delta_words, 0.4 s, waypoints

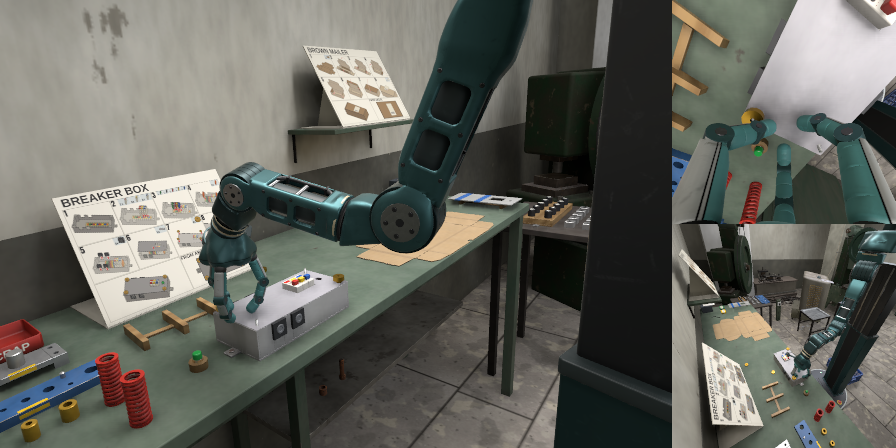R -203 355 743, 1 100 0, 77 0 -63, 31, tips 0 -19 150, 23 13 152, -23 13 152. Base. Camera 433, -1 27 96, 100 6 0

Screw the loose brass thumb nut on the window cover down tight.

R left 36 down 1 away 15 tipaway 0 open 7t500490504i500500500m501500500 B501500500
